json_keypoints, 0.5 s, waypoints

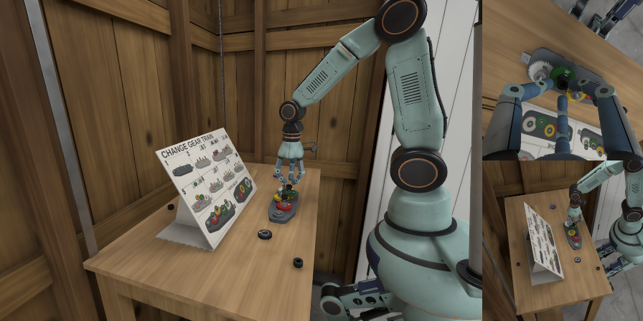R 313 -78 90, 0 0 -100, 2 100 0, 26, tips 0 -25 146, 17 9 145, -17 9 145. Base. Camera 215 718 404, 33 -90 -29, -94 -34 -2
{"arm": {"points": [313.1, -78.2, 210.4, 312.5, -101.0, 90.3, 313.5, -54.6, 90.5], "thumb": [0.0, -25.4, 145.8], "index": [16.6, 9.3, 145.1], "middle": [-16.8, 9.3, 145.2]}, "base": [0.0, 0.0, 0.000]}

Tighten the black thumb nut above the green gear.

{"arm": {"points": [312.1, -77.9, 189.2, 311.4, -103.4, 69.1, 312.6, -51.5, 69.3], "thumb": [0.0, -24.4, 146.8], "index": [20.6, 12.3, 147.1], "middle": [-20.8, 12.3, 147.2]}, "base": [-0.1, 0.1, 0.000]}
